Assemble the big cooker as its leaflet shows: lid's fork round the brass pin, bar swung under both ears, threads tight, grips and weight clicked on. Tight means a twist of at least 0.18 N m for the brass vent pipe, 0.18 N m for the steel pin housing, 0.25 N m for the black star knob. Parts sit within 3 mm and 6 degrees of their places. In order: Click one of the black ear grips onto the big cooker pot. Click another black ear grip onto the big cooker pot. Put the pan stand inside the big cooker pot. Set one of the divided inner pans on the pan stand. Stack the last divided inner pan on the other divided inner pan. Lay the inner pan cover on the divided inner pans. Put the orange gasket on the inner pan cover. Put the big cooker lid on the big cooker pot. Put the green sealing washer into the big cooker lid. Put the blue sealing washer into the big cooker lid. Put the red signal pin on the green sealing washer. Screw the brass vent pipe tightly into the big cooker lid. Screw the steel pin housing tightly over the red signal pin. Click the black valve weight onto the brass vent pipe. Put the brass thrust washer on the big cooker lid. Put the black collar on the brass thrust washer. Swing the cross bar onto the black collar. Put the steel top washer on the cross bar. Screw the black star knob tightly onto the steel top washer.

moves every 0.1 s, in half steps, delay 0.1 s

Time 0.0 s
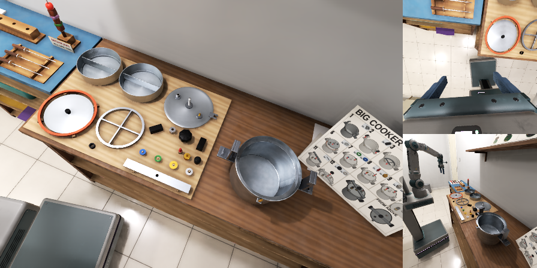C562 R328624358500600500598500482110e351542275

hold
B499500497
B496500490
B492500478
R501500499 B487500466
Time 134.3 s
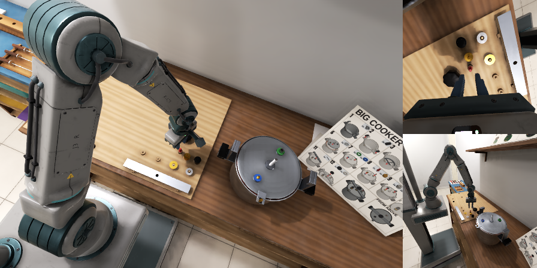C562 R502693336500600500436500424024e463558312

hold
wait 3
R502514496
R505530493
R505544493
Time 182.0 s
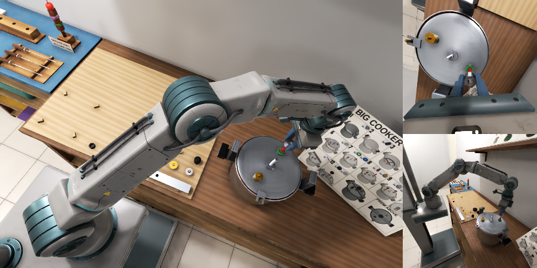C562 R590657324500600500495500600025e506581302

R499508499
R499520499500498500500
R500530500
R503532500e509506492
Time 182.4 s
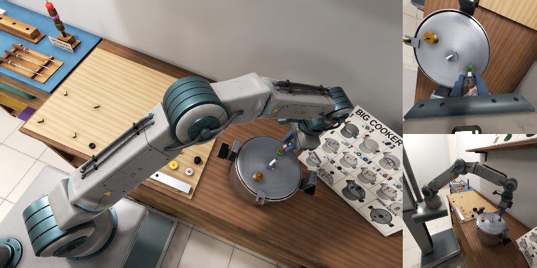C562 R590661324500600500494500600025e507582302

R500534500
R500532497
R499526501
R499516501
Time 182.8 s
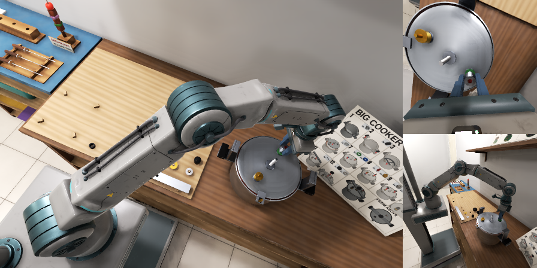C562 R590667324500600500494500600025e509584301

Re503500495
R500500500
hold
R500500500
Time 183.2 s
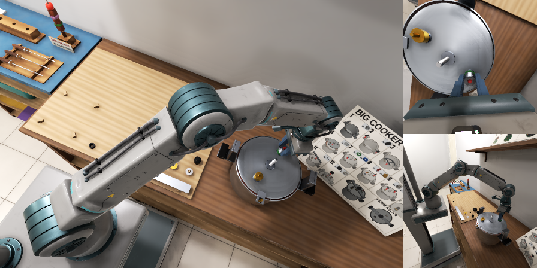C562 R590668324500600500494500600025e509584300

R500502500
R500506500
R500510500
R500510500
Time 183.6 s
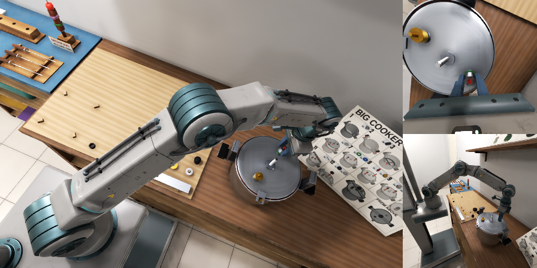C562 R590669324500600500494500600025e509584301

hold
hold
R499504501500544500500
R499504501500588500500
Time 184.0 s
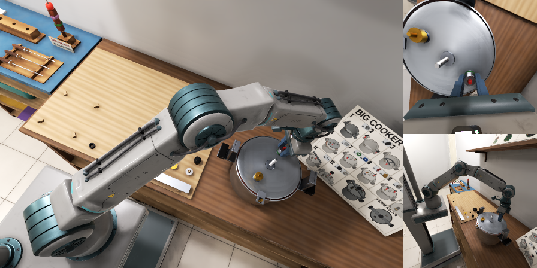C562 R590669324500600500506500600024e509584301

R499502501500606500500
R500502503499608501500
R501502501499610501500
R501502501499610499500e491512529
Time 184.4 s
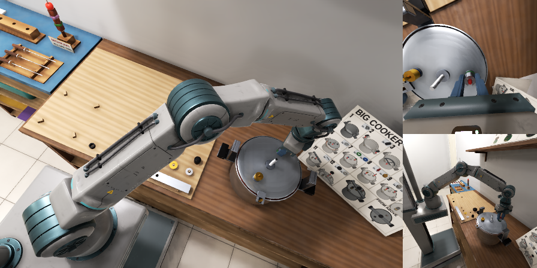C562 R590669324500600500574500567024e508586305

R501502501499610499500
R501502501499610501500
R501502501499610501500
R501502501500610500500
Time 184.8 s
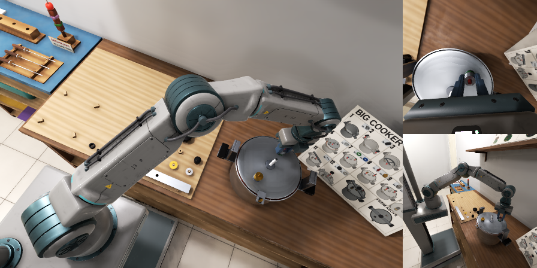C562 R590670324500600500600500494024e506588310

R501502501500608500500e493516525
R503502503499608501500
R503502503499610501500
R504502502500610500500
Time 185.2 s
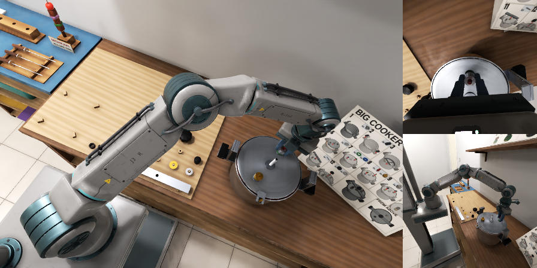C562 R590670324500600500566500425024e505591314

R504502502500610500500
R504502502500608500500e496520520
R503502500500608500500
R503502500499610499500
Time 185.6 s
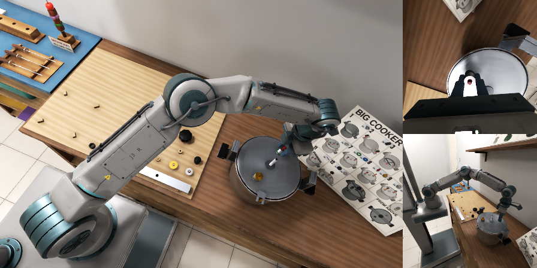C562 R590670324499600500494500400024e504594318

R503502500499610499500
R503502500499610499500
R503502500499610499500e495520518
R503502500499610499500
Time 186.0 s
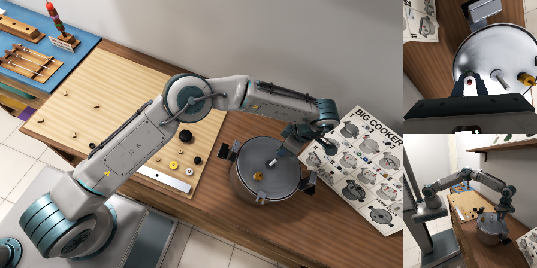C562 R590670324500600500425500434024e503597321

R503502500499608499500
R503502500500608500500e498520515
R501500499500610500500
R501500499497610500500
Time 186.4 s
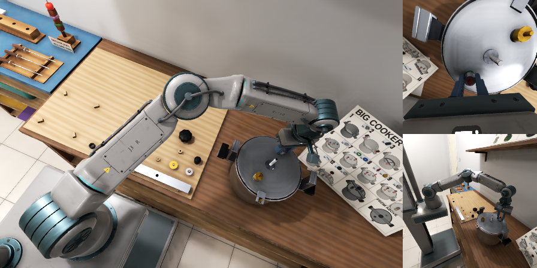C562 R590670324500600501400500507024e502601324

R501500499499610501500
R500500500500608500500e501522513
R500500500500608500500
R500500500499608501500
